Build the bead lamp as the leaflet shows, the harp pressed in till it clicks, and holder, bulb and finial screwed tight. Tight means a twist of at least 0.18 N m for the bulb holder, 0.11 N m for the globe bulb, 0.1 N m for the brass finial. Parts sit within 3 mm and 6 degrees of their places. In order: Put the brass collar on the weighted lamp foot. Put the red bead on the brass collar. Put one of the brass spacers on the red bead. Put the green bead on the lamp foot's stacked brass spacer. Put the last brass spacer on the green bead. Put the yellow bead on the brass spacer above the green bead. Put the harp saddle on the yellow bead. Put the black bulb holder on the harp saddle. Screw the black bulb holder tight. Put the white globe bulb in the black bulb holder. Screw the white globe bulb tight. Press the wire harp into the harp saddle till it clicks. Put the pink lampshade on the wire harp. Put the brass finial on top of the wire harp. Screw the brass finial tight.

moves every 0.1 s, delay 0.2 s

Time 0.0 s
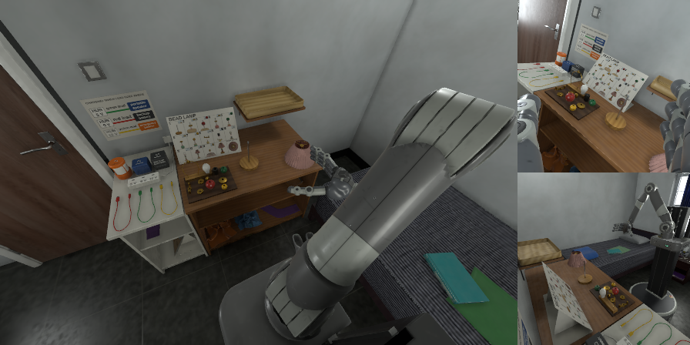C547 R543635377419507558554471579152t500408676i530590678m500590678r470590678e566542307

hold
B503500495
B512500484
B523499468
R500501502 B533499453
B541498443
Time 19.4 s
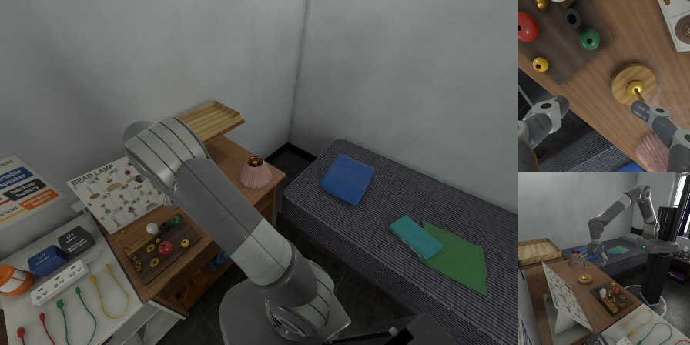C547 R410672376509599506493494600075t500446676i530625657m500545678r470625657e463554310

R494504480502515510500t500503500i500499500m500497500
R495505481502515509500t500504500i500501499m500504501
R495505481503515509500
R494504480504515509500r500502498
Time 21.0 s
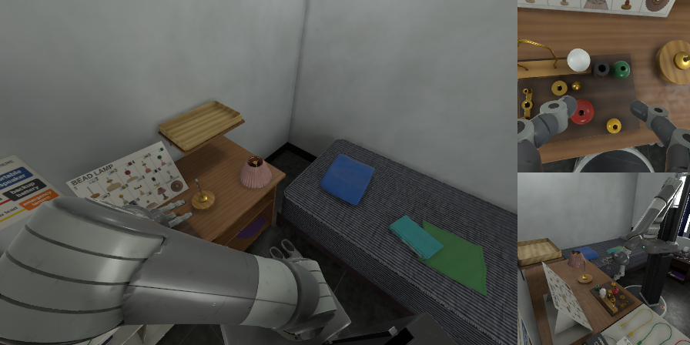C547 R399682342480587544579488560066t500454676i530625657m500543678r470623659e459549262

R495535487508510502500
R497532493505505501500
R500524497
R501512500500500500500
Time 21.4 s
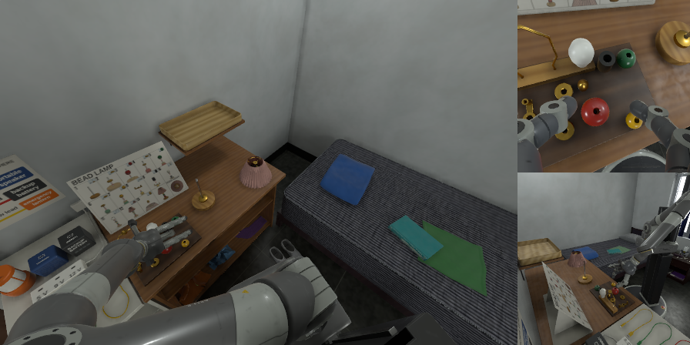C547 R396694335486580558590486541066t500454676i530625657m500543678r470623659e449569238

hold
hold
hold
R501510500
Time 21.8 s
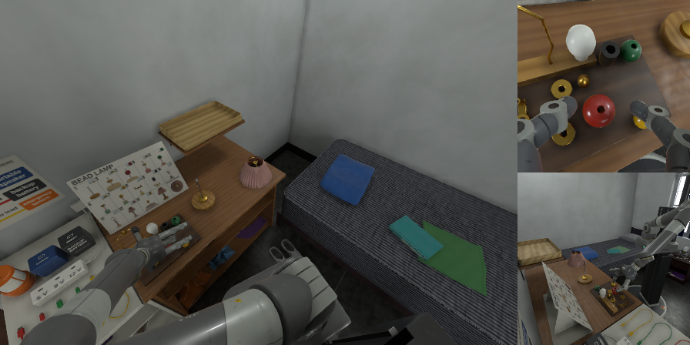C547 R396700334486579559591486540066t500454676i530625657m500543678r470623659e446576235

R501521500
R500524501
R500521500
R501516500
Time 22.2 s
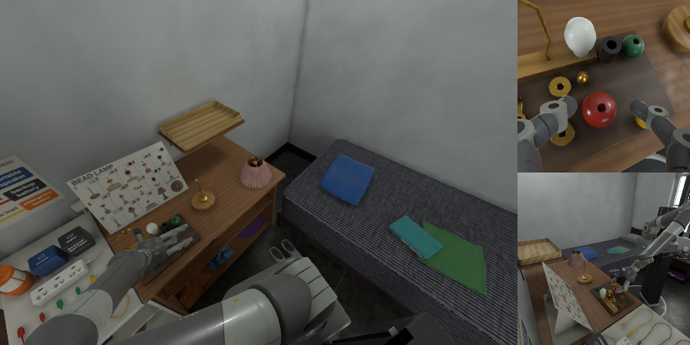C547 R396705334487579559591486540066t500454676i530625657m500543678r470623659e444579236

R500511500
R500506500
hold
hold
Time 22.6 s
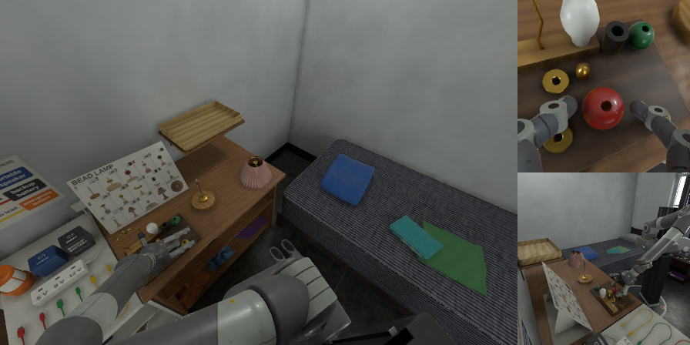C547 R396712334486579559591486540066t500454676i530625657m500543678r470623659e441585236

Rt500504500m500496500r500502498
Rt500512500m500488500
Rt500512500m500488500
Rt500512500m500487500
Rt500501500i500499501m500498499
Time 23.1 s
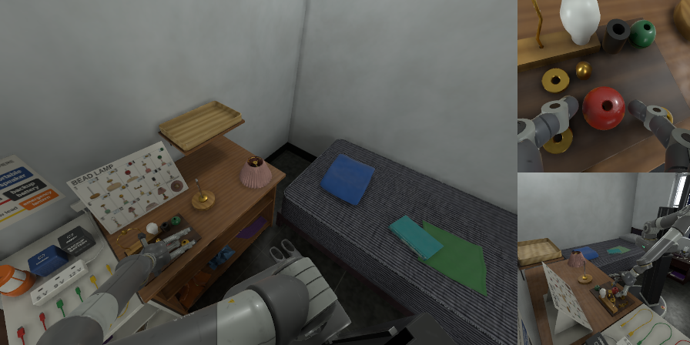C547 R396713334486579559591486540058t500458676i530625657m500539678r470622659e441585236

Rt500503499i500495504m500492497r500500499
Rt500507497i500493506m500486495r500496503
Rt500509497i500492506m500485496r500493506
R500498500t500511497i500492506m500485496r500494505
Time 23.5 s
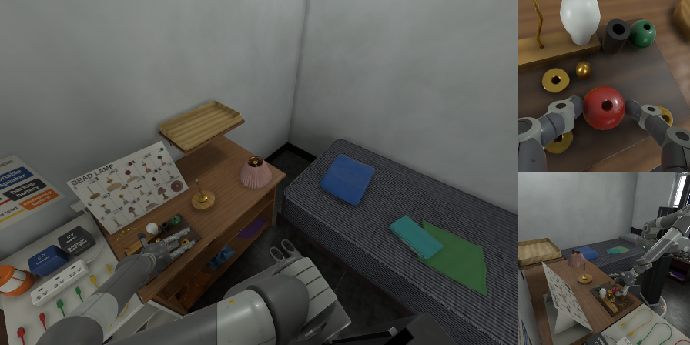C547 R396713334486579559591486540048t500463676i530623658m500534678r470621660e441585236

R502492503i500492506r500495503
R505485508500501500500i500492505r500495503
R510478519500503500500i500492505
R515473529500505500500i500492505
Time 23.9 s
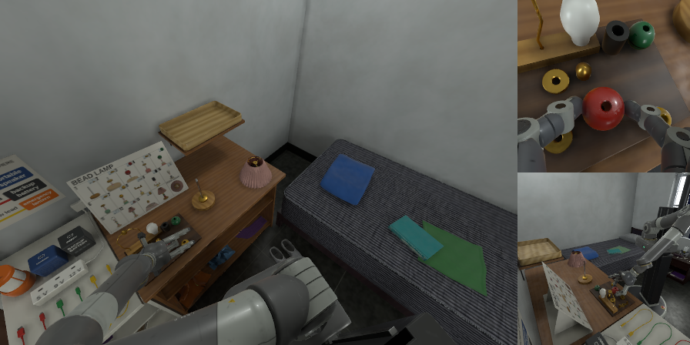C547 R397711335486579559591486540047t500463676i530614665m500533678r470611668e441584237

R519469535500506500500i500492505r500504497
R521467538500506500500i500492505r500505497
R522467539500506500500i500491504m500485497e507474528
R522467539500506500500e509475528
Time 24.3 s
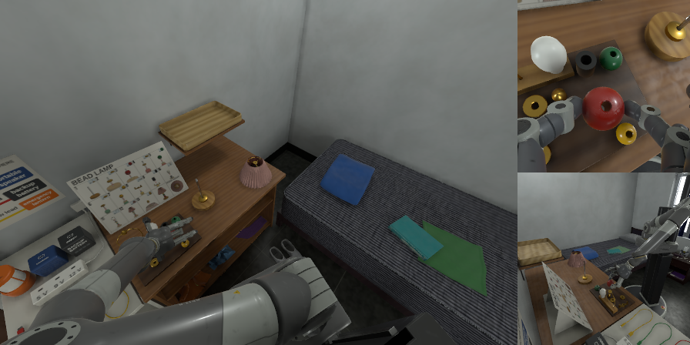C547 R403700346490579560593486534047t500463676i530604672m500533678r470603674e443575244

R521467539500507500500e509478525
R521467539500507500500
R520466539501506500500
R521467539501506500500
